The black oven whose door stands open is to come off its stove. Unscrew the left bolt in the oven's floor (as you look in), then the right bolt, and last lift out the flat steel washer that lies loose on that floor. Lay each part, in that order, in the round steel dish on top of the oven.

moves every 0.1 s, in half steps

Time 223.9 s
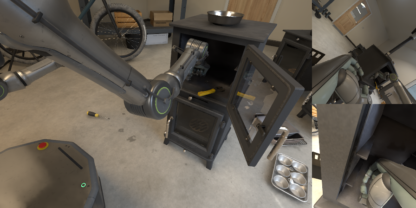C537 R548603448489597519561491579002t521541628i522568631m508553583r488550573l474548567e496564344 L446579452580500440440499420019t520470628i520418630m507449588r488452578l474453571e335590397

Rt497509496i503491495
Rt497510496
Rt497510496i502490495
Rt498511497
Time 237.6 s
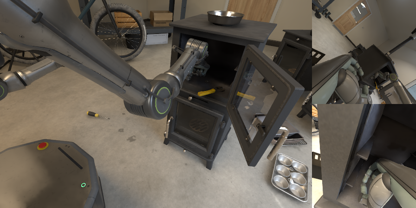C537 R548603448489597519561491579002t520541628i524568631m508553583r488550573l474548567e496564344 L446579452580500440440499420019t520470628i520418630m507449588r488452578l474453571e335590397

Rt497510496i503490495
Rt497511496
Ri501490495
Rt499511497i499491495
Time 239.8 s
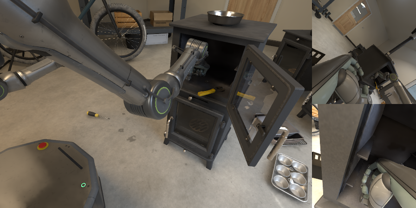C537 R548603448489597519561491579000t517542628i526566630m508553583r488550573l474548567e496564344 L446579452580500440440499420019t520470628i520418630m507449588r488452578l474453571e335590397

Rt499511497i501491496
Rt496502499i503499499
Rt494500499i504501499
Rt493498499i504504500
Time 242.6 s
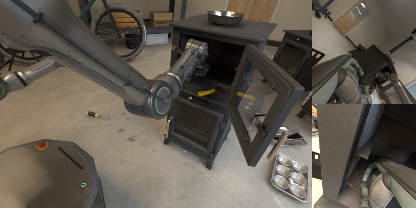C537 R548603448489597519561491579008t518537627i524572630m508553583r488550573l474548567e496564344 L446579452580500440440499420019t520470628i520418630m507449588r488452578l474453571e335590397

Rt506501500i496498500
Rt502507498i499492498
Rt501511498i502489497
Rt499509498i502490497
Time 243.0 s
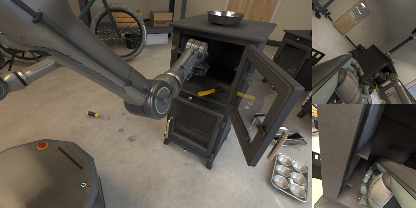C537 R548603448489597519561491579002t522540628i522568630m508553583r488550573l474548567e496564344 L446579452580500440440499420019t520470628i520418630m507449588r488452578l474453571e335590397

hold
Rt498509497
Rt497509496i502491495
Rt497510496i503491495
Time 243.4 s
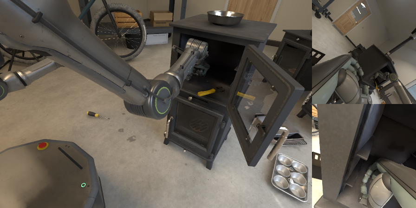C537 R548603448489597519561491579002t520541628i523568631m508553583r488550573l474548567e496564344 L446579452580500440440499420019t520470628i520418630m507449588r488452578l474453571e335590397

Rt497510496
Rt497511496i502490495
hold
Rt500510497i500491496
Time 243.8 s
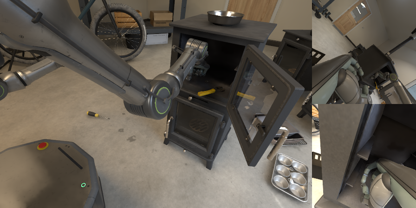C537 R548603448489597519561491579000t515543628i528565630m508553583r488550573l474548567e496564344 L446579452580500440440499420019t520470628i520418630m507449588r488452578l474453571e335590397

Rt500508498i499493497
Rt498504499i501497498
Rt494499499i503502499
Rt494498500i504505500
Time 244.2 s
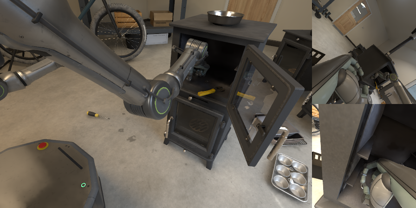C537 R548603448489597519561491579000t511543628i531564629m508553583r488550573l474548567e496564344 L446579452580500440440499420019t520470628i520418630m507449588r488452578l474453571e335590397

Rt498496500i501506501
Rt505495500i496506500
Rt509495500i491505500
Rt509497500i491503500
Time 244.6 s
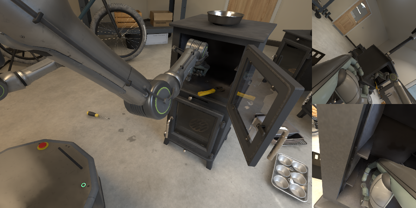C537 R548603448489597519561492579007t517538627i526572630m508553583r488550573l474548567e496564344 L446579452580500440440499420019t520470628i520418630m507449588r488452578l474453571e335590397

Rt499501500i501500500m500500501
Rt502500501i498502500m499499504r500500502l500500502
Ri497502499m499499505
Rt504499500r500500502l500500502
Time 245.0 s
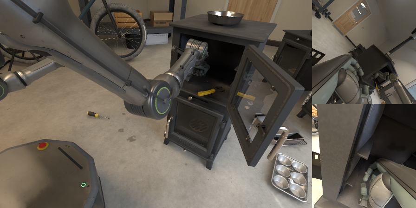C537 R548603448489597519561491579008t519538628i522574630m507552588r488550575l474548568e496564344 L446579452580500440440499420019t520470628i520418630m507449588r488452578l474453571e335590397

Ri498501500r500500502
R498496499r500499502l501499501
hold
Rr500499501
Rr500499501l500499501
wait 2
Rt500503500i500497500
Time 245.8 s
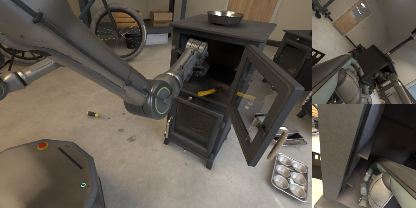C537 R548603448489597519561491579008t521537628i521575630m507552588r488548578l474547570e496564344 L446579452580500440440499420019t520470628i520418630m507449588r488452578l474453571e335590397

Rt500504500i500495500
Ri500495500
Rt500503501i500495500
Rt500498500i501494500
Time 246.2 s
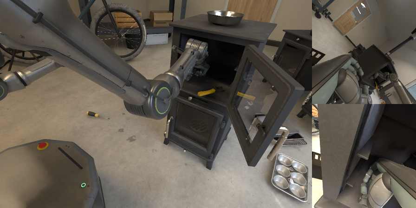C537 R548603448489597519561491579003t521541628i521570630m507552588r488548578l474546571e496564344 L446579452580500440440499420019t520470628i520418630m507449588r488452578l474453571e335590397

Ri501494500
Rt500500499i500499499
Rt500504499i500497498m500500499r500500499
Rt501506498i501495496m500500496r500500497l501501497
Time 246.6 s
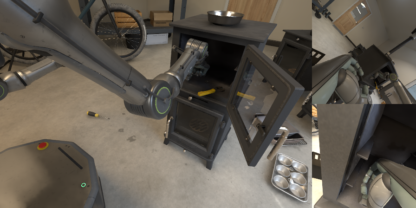C537 R548603448489597519561491579002t520540628i522568630m507552588r488548578l474547570e496564344 L446579452580500440440499420019t520470628i520418630m507449588r488452578l474453571e335590397

Rt501506498r500500496
Ri501494497m500500496l501501497
Rt500503499i500496498m500500496r500500497l501501497
Rm500500496r500500497
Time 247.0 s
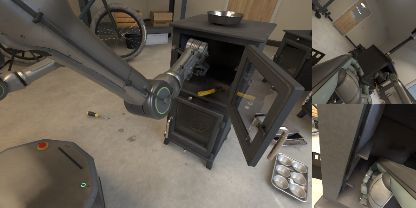C537 R548603448489597519561491579001t520541628i522568630m507552582r489548573l475548566e496564344 L446579452580500440440499420019t520470628i520418630m507449588r488452578l474453571e335590397

Ri501496498m500500496r500500497l500500497
Rr499501497l500500498
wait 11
Rt501504498m500500501r500500501l500500501
Rt500497500i500504500m500500503r500500502l500500502
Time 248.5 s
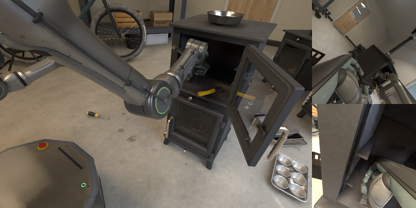C537 R548603448489597519561491579001t521541627i522568630m507552579r488549571l474548564e496564344 L446579452580500440440499420019t520470628i520418630m507449588r488452578l474453571e335590397

Rt500496500i500505500m500500504r500499503l500499503
Rm500500504r500499503
Rt501498500i499502500r500500503l501500502
Rm500500502l501500502
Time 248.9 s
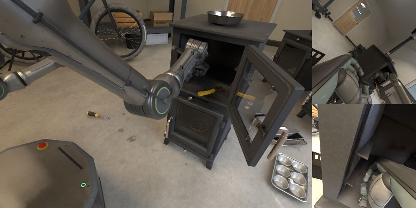C537 R548603448489597519561492579007t521537627i521573630m507552584r488548575l474548567e496564344 L446579452580500440440499420019t520470628i520418630m507449588r488452578l474453571e335590397

Rt501500500i499499500m500500502r500500502
Rt500503499i500496499r500500502
Rt500508498i501491498l500500501
Rt501511497i502488497m500501501
Rt499509498i502491497m500501502r500500501
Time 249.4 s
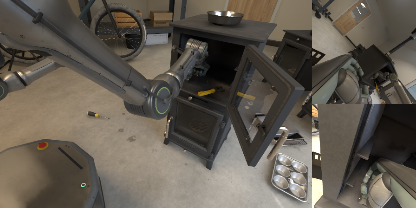C537 R548603448489597519561491579001t521541627i522568630m508552585r488548577l474547569e496564344 L446579452580500440440499420019t520470628i520418630m507449588r488452578l474453571e335590397

Ri502491496l501500501
Rt498509497
Rt497509496i502491495
Ri503490495
Rt497510496
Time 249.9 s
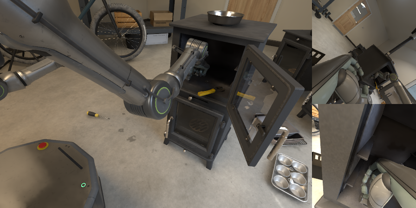C537 R548603448489597519561491579000t519542628i524567631m507553587r488548577l475547570e496564344 L446579452580500440440499420019t520470628i520418630m507449588r488452578l474453571e335590397

R501500498i502490496
Rt498511497r500500501
hold
Rt494502500i502500500
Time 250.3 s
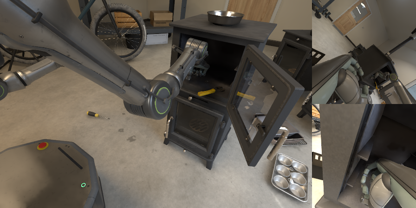C537 R548602448489597519561491579000t516543628i529564631m507553587r488548578l475547570e496564344 L446579452580500440440499420019t520470628i520418630m507449588r488452578l474453571e335590397

Rt493500499i504502499
Rt494498499i505504499
Rt499496500i501505500
Rt505495500i495505500
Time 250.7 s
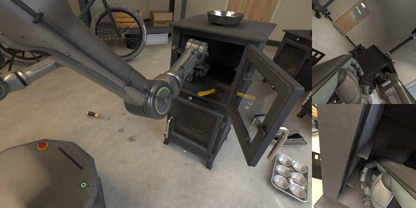C537 R548603448489597519561492579001t509541628i533568630m507553587r488548578l475547570e496564344 L446579452580500440440499420019t520470628i520418630m507449588r488452578l474453571e335590397

Rt510496500i490505500
Rt511497500i490503500
Rt507500500i494499500
Rt503505498i499493498
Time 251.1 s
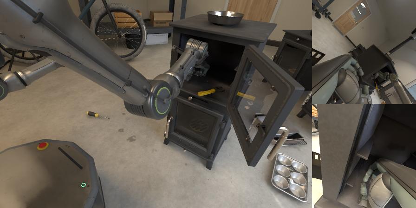C537 R548603448489597519561491579007t521537628i521572630m508553587r488548578l475547570e496564344 L446579452580500440440499420019t520470628i520418630m507449588r488452578l474453571e335590397

Rt501510497i501489497
Rt499510497i502489496
hold
Rt498509497
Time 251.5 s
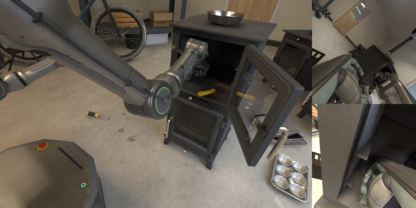C537 R548603448489597519561491579002t521541628i522568631m508553587r488548578l475547570e496564344 L446579452580500440440499420019t520470628i520418630m507449588r488452578l474453571e335590397

Ri503491496
Rt497510496
Rt497510496i503490495
Rt497511496i502490495
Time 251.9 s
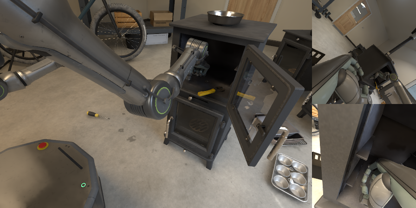C537 R548603448489597519561491579000t517542627i526567631m508553587r488548578l475547570e496564344 L446579452580500440440499420019t520470628i520418630m507449588r488452578l474453571e335590397

Ri501490495m500500501
Rt499511497i499490495
Rt497502501i502498500
Rt495500500i503501499
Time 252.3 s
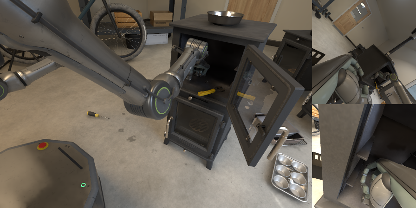C537 R548603448489597519561491579000t513544628i530564631m508553588r488548578l475547570e496564344 L446579452580500440440499420019t520470628i520418630m507449588r488452578l474453571e335590397

Rt494498500i504503500
Rt497497500i502505500
Rt503495500i497505500
Rt509495500i492505500
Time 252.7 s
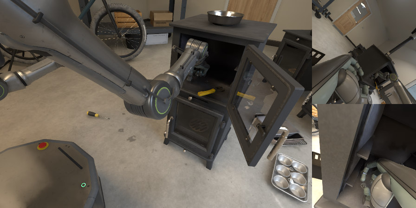C537 R548603448489597519561491579004t511540628i530570630m507553588r488548578l475547570e496564344 L446579452580500440440499420019t520470628i520418630m507449588r488452578l474453571e335590397

Rt511496500i490504500
Rt509499500i493501500
Rt504503499i497496499
Rt502509498i500491498
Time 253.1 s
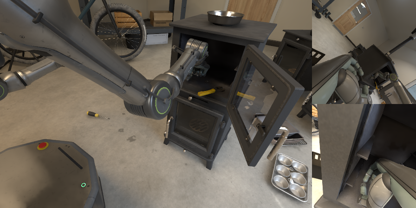C537 R548603448489597519561491579004t522539627i522570630m508553588r488548578l475547570e496564344 L446579452580500440440499420019t520470628i520418630m507449588r488452578l474453571e335590397

Rt500511497i501489497
Rt498508498i501491497
Ri502491496
Rt498508496
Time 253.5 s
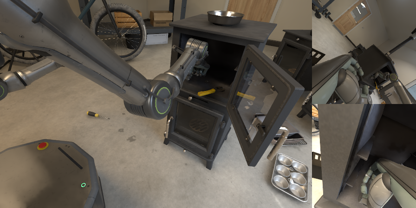C537 R548603448489597519561491579001t520542628i522568631m508553588r488548578l475547570e496564344 L446579452580500440440499420019t520470628i520418630m507449588r488452578l474453571e335590397

Rt498509496i503491495
Rt497509496i503490495
Rt497510496
Ri501490496
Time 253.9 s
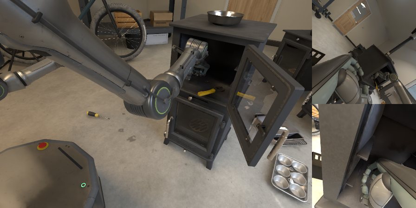C537 R548603448489597519561491579000t517542628i526566631m508553588r488548578l475547570e496564344 L446579452580500440440499420019t520470628i520418630m507449588r488452578l474453571e335590397

Rt499511497i501491496
Rt499511497i500491496
Rt495502499i503500499
Rt493499499i504503499
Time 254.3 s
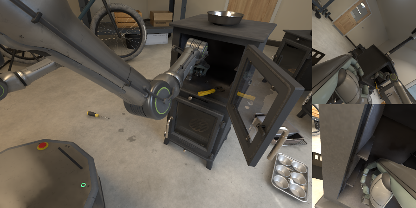C537 R548603448489597519561491579000t513544628i530564630m508553588r488548578l475547570e496564344 L446579452580500440440499420019t520470628i520418630m507449588r488452578l474453571e335590397

Rt495498499
Rt500495500i500505500
Rt506495500i494505500
Rt510496500i490505500
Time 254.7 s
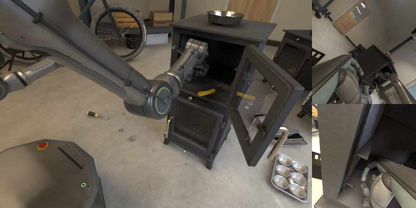C537 R548603448489597519561491579005t514539627i529571630m508553588r488548578l475547570e496564344 L446579452580500440440499420019t520470628i520418630m507449588r488452578l474453571e335590397

Rt510497500i491503500
Rt506501500i495498500
Rt503507498i499492498
Rt501511497i501489497
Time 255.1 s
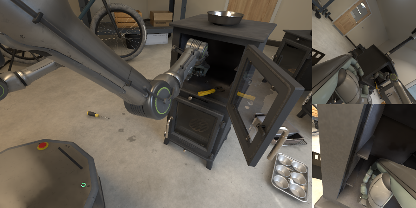C537 R548603448489597519561491579002t522541627i522568630m508553588r488548578l475547570e496564344 L446579452580500440440499420019t520470628i520418630m507449588r488452578l474453571e335590397

Rt499510497i502490497
hold
Rt498509497i502491496
Rt498509496
Rt497509496i502490495
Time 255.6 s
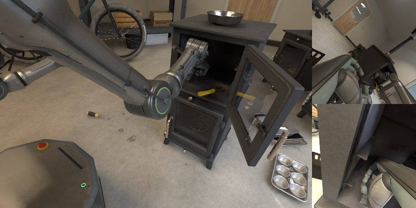C537 R548603448489597519561491579001t520542628i523568631m508553588r488548578l475547570e496564344 L446579452580500440440499420019t520470628i520418630m507449588r488452578l474453571e335590397

Rt497510496i503490495
hold
Rt498511497i501490496
Ri500491496
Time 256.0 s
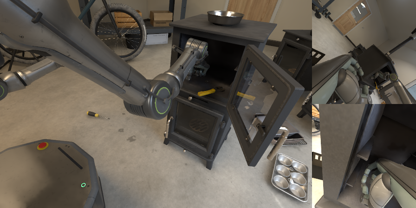C537 R548603448489597519561491579000t516542628i528565631m508553588r488548578l475547570e496564344 L446579452580500440440499420019t520470628i520418630m507449588r488452578l474453571e335590397

Rt495502500i503499500
Rt494500499i504502499
Rt494498499i504504500
Rt498496499i501505500
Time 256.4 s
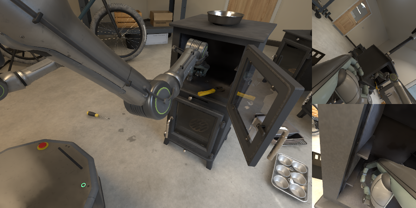C537 R548603448489597519561492579000t510543628i532566630m508553588r488548578l475547570e496564344 L446579452580500440440499420019t520470628i520418630m507449588r488452578l474453571e335590397

Rt504495500i496505500
Rt509496500i491505500
Rt511497500i490503500
Rt508500500i494500500
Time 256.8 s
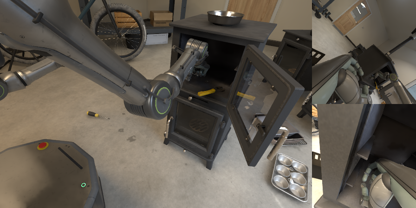C537 R548603448489597519561491579007t518538627i524572631m508553588r488548578l475547570e496564344 L446579452580500440440499420019t520470628i520418630m507449588r488452578l474453571e335590397

Rt504504499i498495499
Rt502509497i501490497
Rt501511497i501489497
Rt498509498i501491497
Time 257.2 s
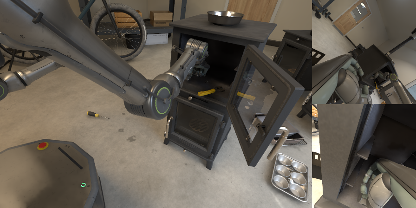C537 R548603448489597519561491579002t522541627i522568630m508553588r488548578l475547570e496564344 L446579452580500440440499420019t520470628i520418630m507449588r488452578l474453571e335590397

Rt498509497
Rt498509496i503491495
Rt497509496
Rt497510496i503490495
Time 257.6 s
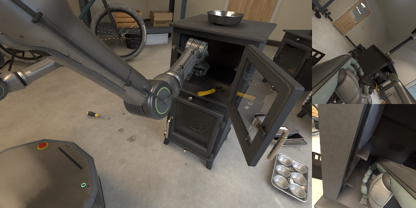C537 R548603448489597519561491579001t520541628i524568631m508553588r488548578l475547570e496564344 L446579452580500440440499420019t520470628i520418630m507449588r488452578l474453571e335590397

Rt497511496i502490495
Rt498511496i502489495
Rt499511497
hold
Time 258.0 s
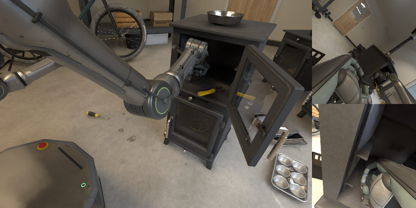C537 R548603448489597519561491579000t515544627i529564631m508553588r488548578l475547570e496564344 L446579452580500440440499420019t520470628i520418630m507449588r488452578l474453571e335590397

Rt495500500i502501500
Rt494497500i504505500
Rt495496500
Rt501495500i499506500
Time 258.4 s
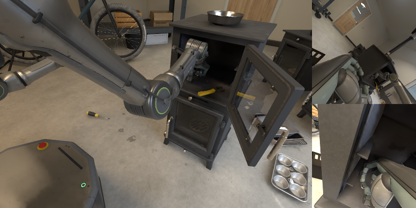C537 R548603448489597519561491579000t509542627i533567630m508553588r488548578l475547570e496564344 L446579452580500440440499420019t520470628i520418630m507449588r488452578l474453571e335590397

Rt507495500i493505500
Rt511496500i489504500
Rt510498500
Rt506502499i496497499
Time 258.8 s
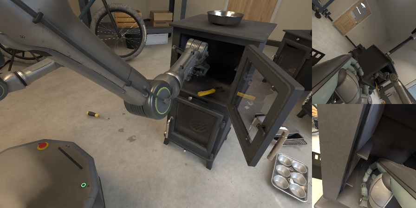C537 R548603448489597519561491579007t520537627i522572630m508553588r488548578l475547570e496564344 L446579452580500440440499420019t520470628i520418630m507449588r488452578l474453571e335590397

Rt502508498i500492498
Rt501511497i502489497
Rt499509498i502491497
Rt498508498
